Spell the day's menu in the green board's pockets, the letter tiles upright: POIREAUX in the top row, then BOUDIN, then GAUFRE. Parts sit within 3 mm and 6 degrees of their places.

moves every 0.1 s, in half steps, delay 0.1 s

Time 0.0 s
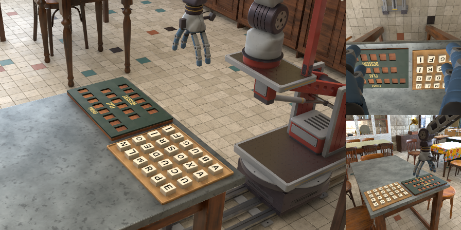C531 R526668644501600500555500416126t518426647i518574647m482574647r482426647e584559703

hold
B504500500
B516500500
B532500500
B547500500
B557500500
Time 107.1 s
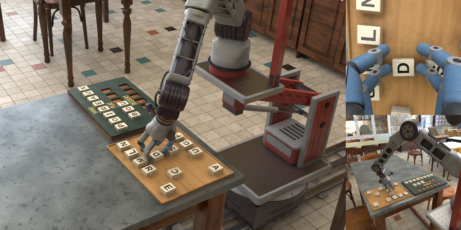C531 R497722574478594526577500564040t518472646i518528647m482528646r482471646e536598621

hold
Rt500503499i500495499m500495499r500505499
Rt500509498i500487497m500487497r500513497
Rt500512497i500484495m500483495r500517495
R500496500t500498502i500505502m500500501r500500501
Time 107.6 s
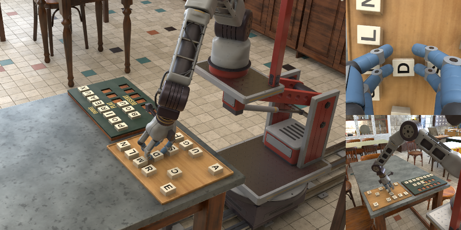C531 R497722574478594526577500564023t518479645i518518645m482525646r482475646e536598621

R500480500t500493502i500510503m500501501
R497460505
R487450530
R474454559501502498500
R463470581499504497500r500502500
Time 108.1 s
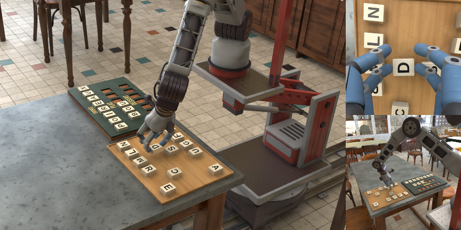C531 R496715577478594526577500564034t518475646i518525647m482526647r482473647e537594625

R457486591499504497500
R454496596501504498500
R456498597501504498500m500498499r500502499
R456500597
R456500597499504497500r500502499
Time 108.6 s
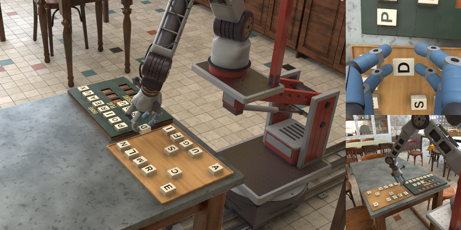C531 R485712600481595527579498561034t518475646i518525647m482526647r482474647e531584638

R454502596
R456500597501504498500
R456500597501504498500r500503499
R456500597501504498500
R456500597501502498500m500497499
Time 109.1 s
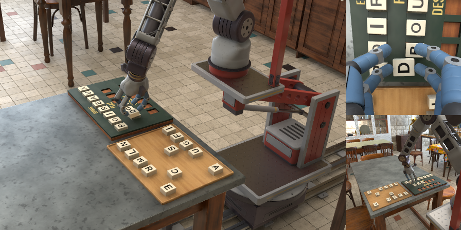C531 R474712625484595527581497558034t518475646i518525647m482526647r482475646e524578651

R456498597501502498500
R453500598501504498500r500502500
R454502596501504498500m500497500
R457506591501504498500
R464512583501504498500
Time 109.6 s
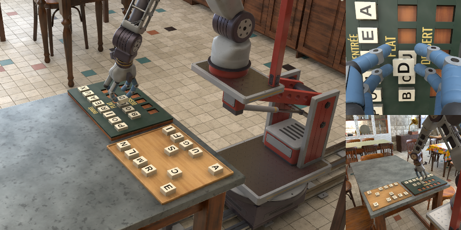C531 R462712649487595527583495556034t518475646i518525647m482526647r482474647e517576663

R474522559
R484528535501502498500r500503499
R493520512m500497499
Rr500504499
hold
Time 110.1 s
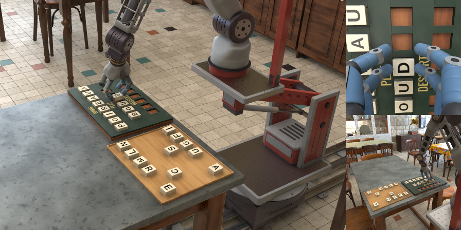C531 R458717660489595528584494554034t518475646i518525647m482526647r482474647e510578669

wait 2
R500500500
R500502500
R501504498502500501500m500496499
R501506498503500502500
R498508499
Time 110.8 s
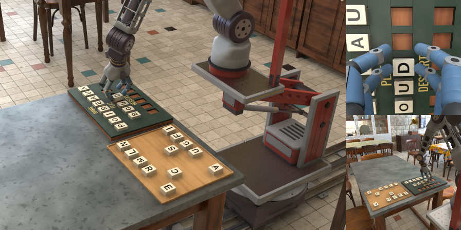C531 R458717660488595529584494554034t518475646i518525647m482525647r482474647e510578668

R498510499503500507500
R503514499505502515500
R507512497506500517500
Rr500504500
hold
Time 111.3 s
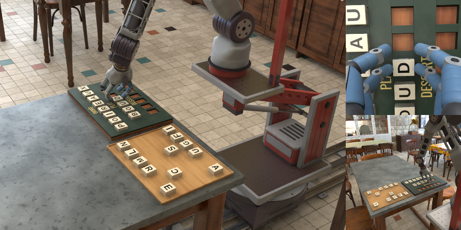C531 R458720659480592532584500554034t518475646i518525647m482525646r482475646e510579665

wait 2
R502502501r500504499
Rt500497500i500504500m500500499r500500499
Rt500496500m500501500r500499499
Rt500497500m500501500r500499499
R500500500m500501500r500499500
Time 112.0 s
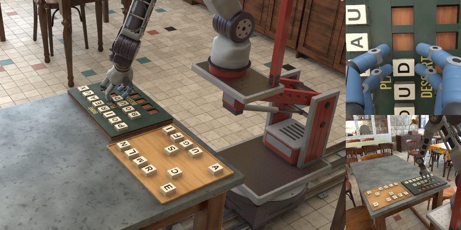C531 R458720659479592532584500554040t518472646i518528647m482526646r482474646e510579665

Rm500502500r500499500
Rr500498500
R500490500m500502500
R501474498
R515462486
R539462463500498500500
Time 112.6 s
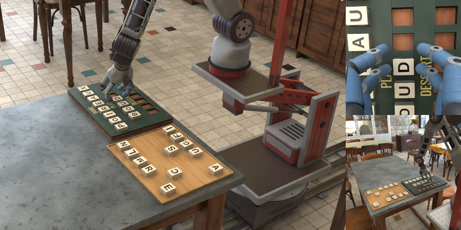C531 R458718659480592532584500554042t518471646i518529647m482528646r482471646e512578665

R562472439498496499500
R576486424498494499500
R583496419498494499500
R584500418498496499500
R583500419497496498500
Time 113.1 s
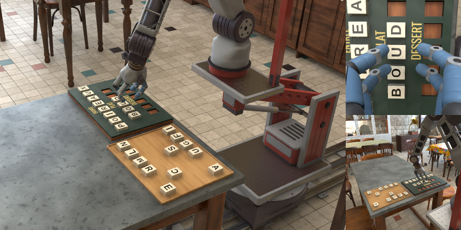C531 R473712645478593531582500557042t518471646i518529647m482529646r482471646e524573660

R583502419
R586500419498496496500
R584502418498496496500
R580504422497496498500
R573512429498496499500
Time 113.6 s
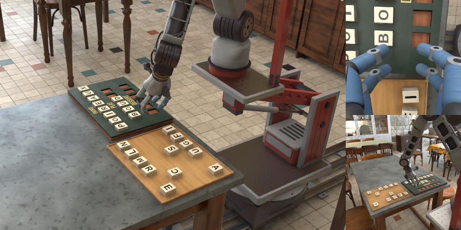C531 R494712624479593529580500560042t518471646i518529647m482529646r482471646e535574650

R558518446498496499500
R535526465499496497500
R516524484
R506514494498498499500
hold
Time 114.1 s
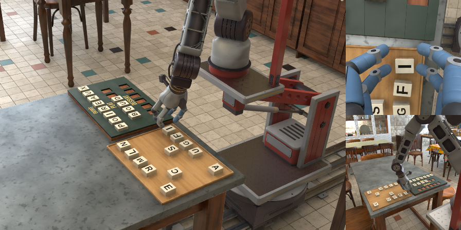C531 R507717612478594527578500562042t518471646i518529647m482529646r482471646e541577641

R500500500
hold
R500502500
R500508500500502500500
R502516501
R502524501
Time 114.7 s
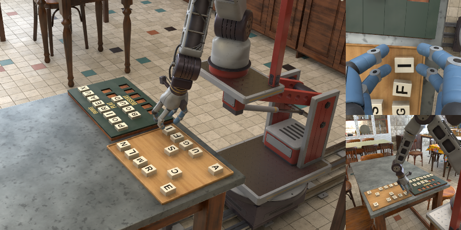C531 R507718612478594527578500563042t518471646i518529647m482529646r482471646e541578641

R502524501
R500518500
hold
hold
hold
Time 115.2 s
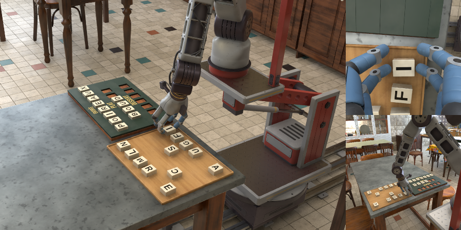C531 R507722612478594527578500562042t518471646i518529647m482529646r482471646e540580638

hold
Rt500501500i500498500m500499500r500501500
Ri500499500m500500501
Rt500504499i500494498m500495499r500505499
Rt500501500i500498500m500499500r500500501
Ri500499500
Rt500503499i500495499m500494499r500505499
Rt500509498i500488497m500487497r500513497
Rt500512497i500484495m500483495r500517495
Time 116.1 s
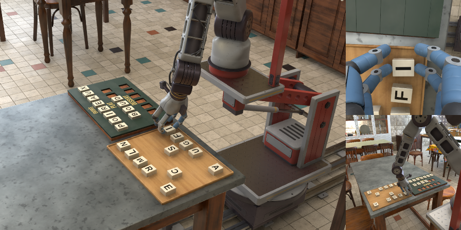C531 R507722612478594527578500562032t518475646i518523646m482525646r482474646e540580638

Rt500508498
Rt500494502i500510503m500501501r500500501
R500496500m500502501
R500478500
R497460505t500497501
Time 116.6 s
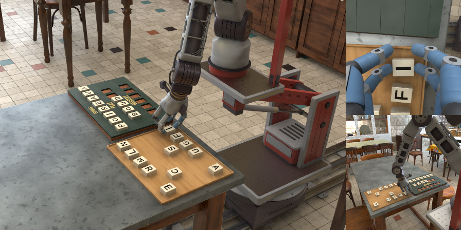C531 R507721612478594527578500562030t518477646i518522646m482526647r482473647e540580638

R478450524499502497500
R453456547499504497500m500499500r500502499
R431472568499504497500
R422488579501504498500
R418496586502504497500m500498500
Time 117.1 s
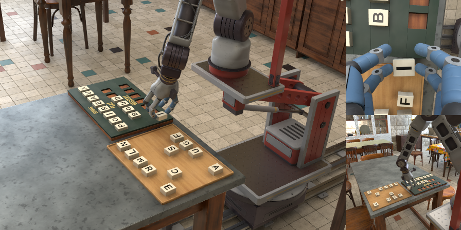C531 R497712622481595526580499561034t518475647i518525647m482527647r482474647e538573649

R416498585
R416500585501504498500
R416500585501504498500m500497499
R416500585499504497500
R416500585
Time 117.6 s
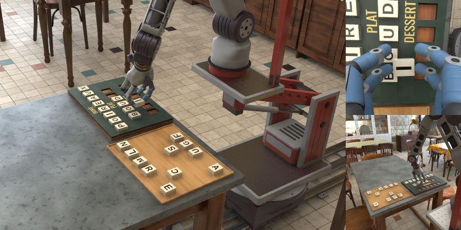C531 R477712644485595528581496558034t518475647i518525647m482526647r482474647e525572660

R416500585501504498500r500502499
R417500583
R425506579501504498500r500503500
R434514568499502497500r500503500
R453522547501502498500m500497499
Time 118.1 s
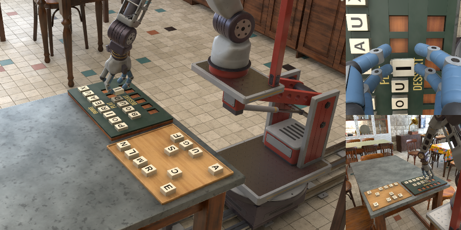C531 R457713664488595527583495555034t518475647i518525647m482526647r482474647e513574672

R475526527501502498500
R490518508
hold
hold
R500500500r500504499
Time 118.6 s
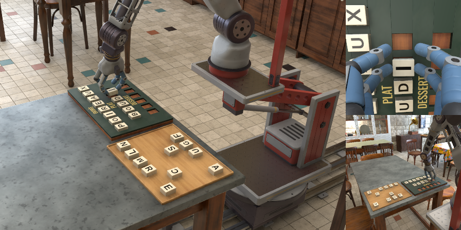C531 R452717669489595528584494554034t518475647i518525647m482525647r482474647e507578674

hold
R500502500502500501500
R501506498503500502500
R501508498
R500510500502500501500
R500510500503500507500
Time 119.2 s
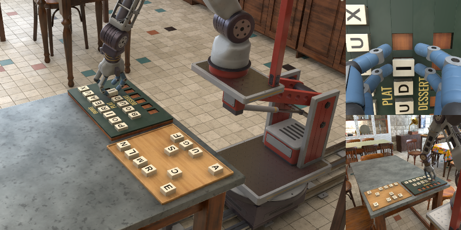C531 R452718669488595529584494554034t518475647i518525647m482526647r482474647e506579673

R504512498506500517500r500504499
R507508497506498517500
R504504498503498511500
hold
Rm500496499
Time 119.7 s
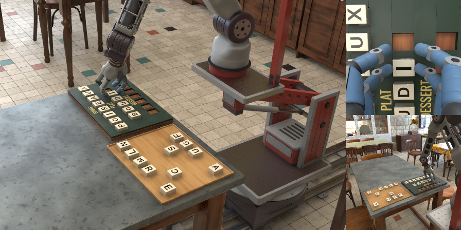C531 R452720669479592532583500555034t518475647i518525647m482526646r482475646e507579670

hold
Rt500498500i500502500m500498499r500502499
Rt500496500i500504500m500501500r500499500
hold
Rm500501500r500499500
Rm500502500r500498500
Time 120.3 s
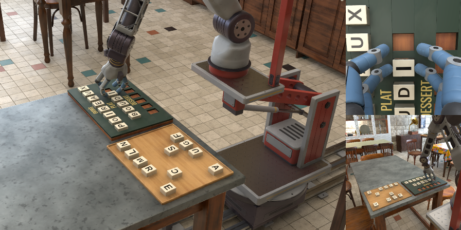C531 R452720669479592532584500555041t518471647i518528647m482526646r482474646e507579670

hold
R500496500m500502500r500498500
R501484498
R502468492
R510462464
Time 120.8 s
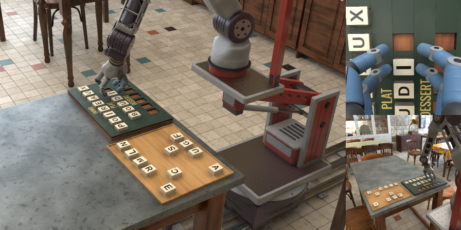C531 R452718669479592532583500555042t518471647i518529647m482528646r482472646e508579671

R515466432
R521480407498500499500
R520490400
R522498397
R522500397498500499500
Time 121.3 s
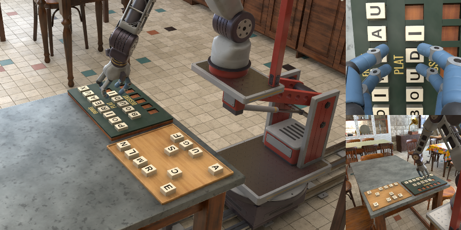C531 R456712650479592532584500555042t518471647i518529647m482529646r482471646e514577664

R522500397
R522500397497502498500
R524502398
R522500397
R522500397498498499500
